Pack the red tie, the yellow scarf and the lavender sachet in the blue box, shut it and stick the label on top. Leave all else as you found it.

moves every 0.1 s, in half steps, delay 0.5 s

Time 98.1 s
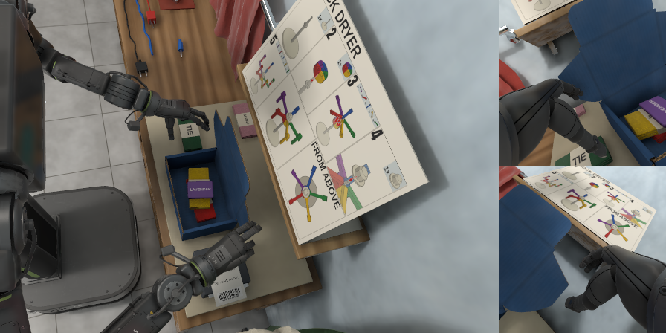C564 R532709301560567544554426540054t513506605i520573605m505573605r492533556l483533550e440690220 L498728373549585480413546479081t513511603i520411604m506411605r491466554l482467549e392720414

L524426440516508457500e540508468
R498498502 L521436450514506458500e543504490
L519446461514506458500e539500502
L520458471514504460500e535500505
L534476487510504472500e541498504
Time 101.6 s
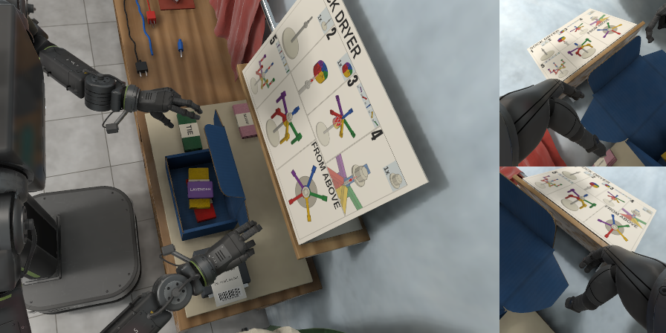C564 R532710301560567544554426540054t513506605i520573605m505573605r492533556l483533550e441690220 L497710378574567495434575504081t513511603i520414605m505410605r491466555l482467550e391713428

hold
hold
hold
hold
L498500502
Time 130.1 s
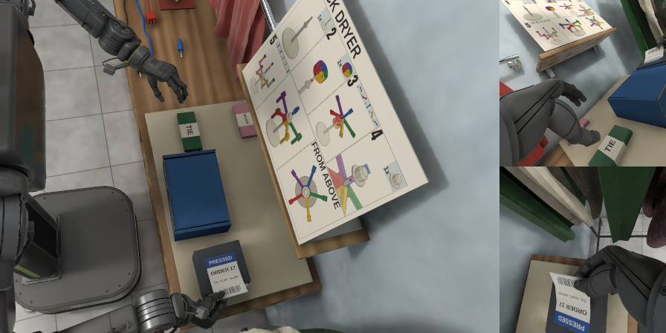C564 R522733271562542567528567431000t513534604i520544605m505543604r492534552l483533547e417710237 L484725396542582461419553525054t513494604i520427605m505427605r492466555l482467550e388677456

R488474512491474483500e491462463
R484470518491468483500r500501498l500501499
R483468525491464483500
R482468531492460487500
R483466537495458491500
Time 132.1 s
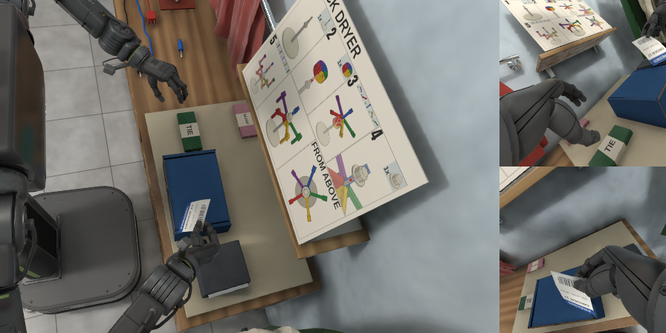C564 R507715311480548586591542498000t513534604i520544605m505543604r491535547l482535543e447679215 L484725396542582461419553525054t513494604i520427605m505427605r492466555l482467550e388677456

R494498529
hold
R498498498
hold
R500500500 L501500496498502500500
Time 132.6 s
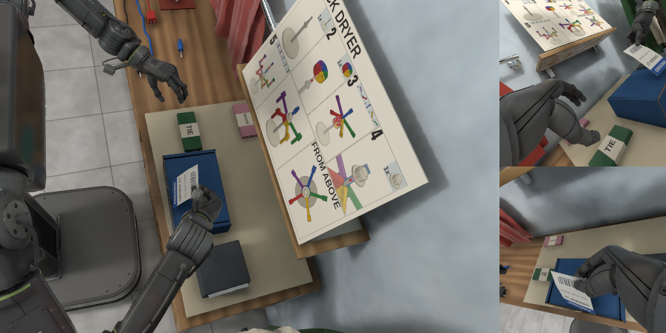C564 R504715331454553571585549519000t513534604i520544605m505543604r491535547l482535543e463694233 L484725396542582461419553525054t513494604i520427605m505427605r492466555l482467550e388677456

R504508501 L510502470494506501500
R508516501 L518504441490510501500
R510522501 L525506422488512502500
R512526502 L528506413488514500500
R519528503 L528506413486514500500
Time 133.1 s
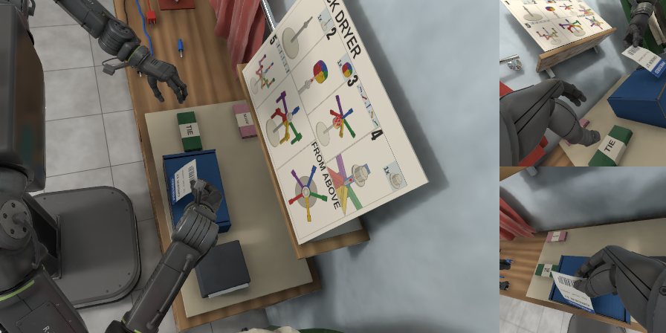C564 R503715332452553570584550520000t513534604i520544605m505543604r491535547l482535543e464695234 L484725396542582460419553525054t513494604i520427605m505427605r492466555l482467550e388677456

R525532504 L528506411486516500500
R529534506 L528508413486516500500
R531536508 L528508413486516500500
R531538508 L528508415486514500500
R527542506 L525510420486514500500
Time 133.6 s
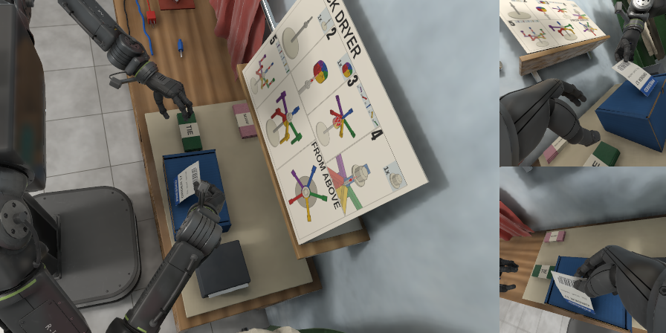C564 R507721333452553570584550520000t513534604i520544605m505543604r491535547l482535543e464697236 L490726378537577448421556527054t513494604i520427605m505427605r492466555l482467550e400686454

R523544505 L519520437490510501500
R519544503 L512530458494506501500
R510530503 L505540479
L499544494
L498532500
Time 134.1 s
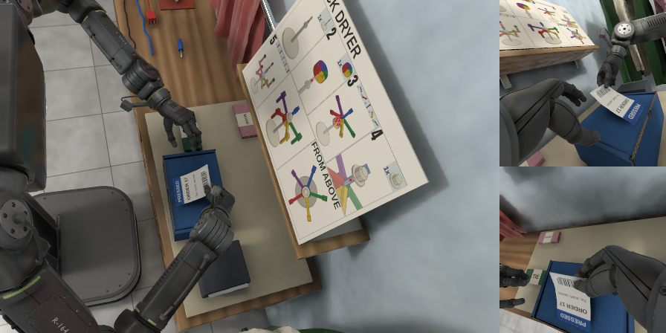C564 R513728334452553570584550520000t513534604i520544605m505543604r491535547l482535543e466700241 L496728360531572437424558530054t513494604i520427605m505427605r492466555l482467550e415696447

hold
Lt497504501
L500506498t496507501
Lt495508501
Rt500507498i499497499m500496498r500501500 Lt494510500
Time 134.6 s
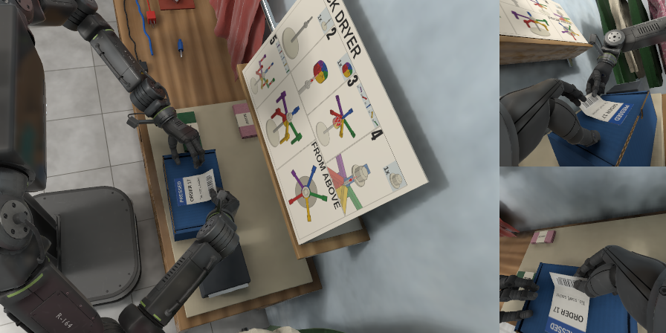C564 R516734335452553570584550520000t513534604i520544605m505543604r491535547l482535543e466702243 L498736355529570435425559530050t515489604i520427605m505427605r492466555l482467550e417702442

Rt500502499i500499499m500499499r500501500 Lt494511500
Rt500499500i500501500m500501500r500499500 Lt493513499
Rt500499500i500501500m500501500r500499500 Lt493514499
Rt500498500i500502500m500502500 Lt492515499
Rt500498500i500503500m500503500 Lt492516498
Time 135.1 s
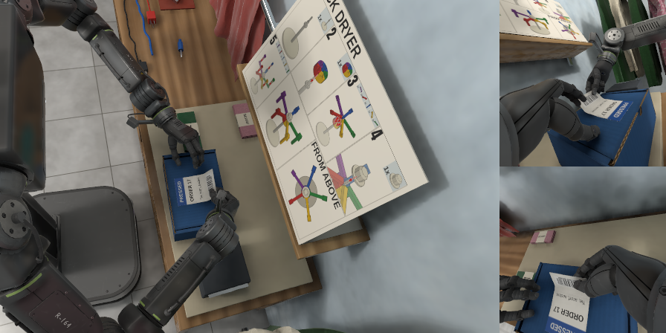C564 R516734335452553570584550520000t513534604i520544605m505543604r491536547l482535543e466702243 L498736355528570435425558530048t516487605i520427605m505427605r492466555l482467550e418701442

Rt500494500i500507500m500507500r500500501l500500501 Lt492517498
Rt500489500i500511500m500515501l500499503 Lt491518498
Ri500510500m500516500r500499505 Lt491518498
R500500498t500493500m500514500r500499504l501498503 Lt491519497
Rl501499503 Lt491520497
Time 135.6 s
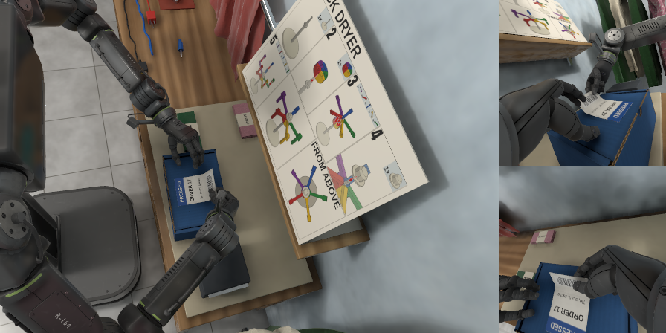C564 R516734335452553570584550520001t513532604i520547605m505545604r491535547l482535543e466702243 L498736355528570435425559530049t515488605i520427605m505427605r492466555l482467550e418702442

Rm500505501r500500502l501499502 Lt491521497
R502498502m500497501 Lt491521497
R515496506m500494500r500500502l500500502 Lt490521496
R529494508m500495500l500500501
R540492510m500497500r500500502l500500501 Lt490522495
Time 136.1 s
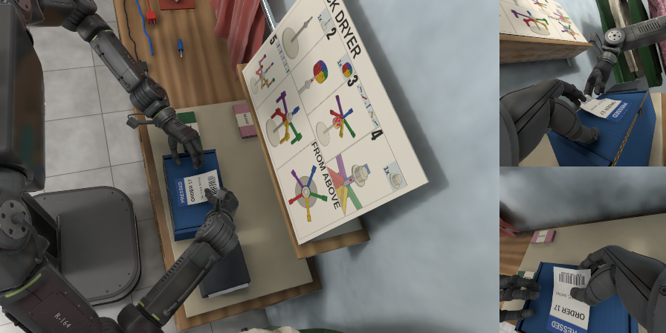C564 R516735335452553570584550520028t513521604i520558605m505565604r492534552l482533548e466702243 L498736355528570435425559530050t514490604i520427605m505427605r492466555l482467550e418702442

R542486510 L498508502t491518496
R538460511 L498494502t491516497
R527436506 L499480496t492514497
R498430486 L503480465t493511497
R467442464i500501501 L508486428
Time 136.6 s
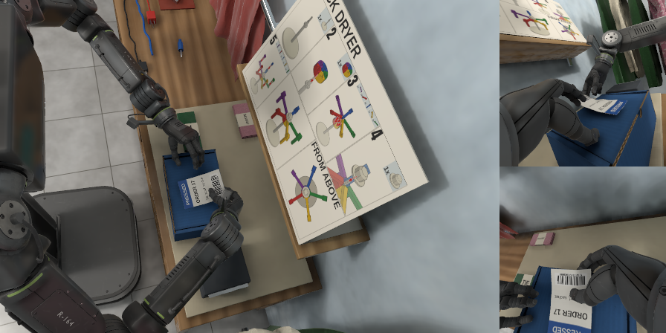C564 R521734336452553570584550520026t513520604i520558605m505559605r492534554l482532549e469702246 L498736355528570434425559530051t513491604i520427605m505427605r492466555l482467550e418702442

R446452447 L512490401t502499501e548538443
R444458445 L511496397t505493503
R458472462i500499500 L510514428t506492503
L507530465
L520528495t502496501
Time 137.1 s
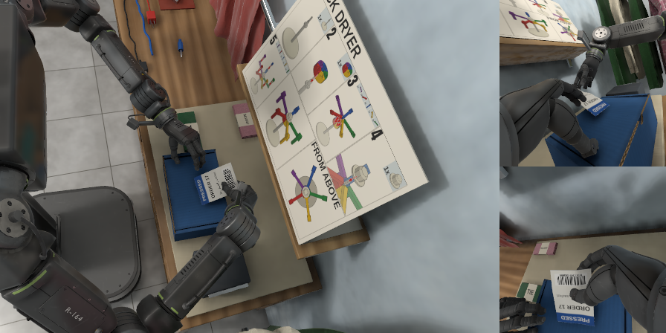C564 R523722334453554570585550519026t513520604i520559606m505559605r492534555l482532550e472698245 L499733347528570435425559530063t506503601i520427605m505427605r492466555l482467550e420703440

L538516511
Ri500500499 L555510514t497503501
L563508513t493505501
L563506515t492506500
L561506517t490508500
